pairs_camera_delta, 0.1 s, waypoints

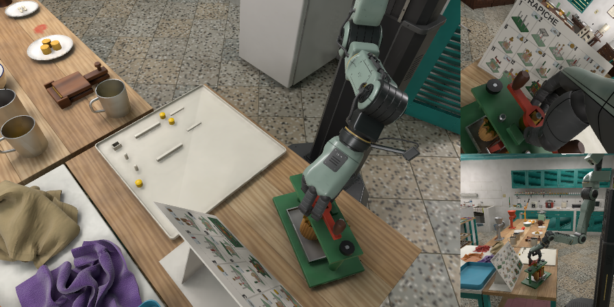R 212 118 736, 1 62 78, -77 50 -39, 36, tips 20 28 148, 31 83 150, 8 83 150, -13 52 67. Base. Camera 823, 0 -61 -79

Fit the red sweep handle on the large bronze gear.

position x=+0 y=+2 z=+3 rotation rx=+0.5 ry=-0.5 rz=-0.4 grip=-14 thumb thumb_x=+1 thumb_y=+22 thumb_z=-6 index index_x=-1 index_y=-11 index_z=-2 middle middle_x=+0 middle_y=-11 middle_z=-3 ring ring_x=+0 ring_y=+0 ring_z=+0 | base forward=+0 left=+0 turn_left=+0.0
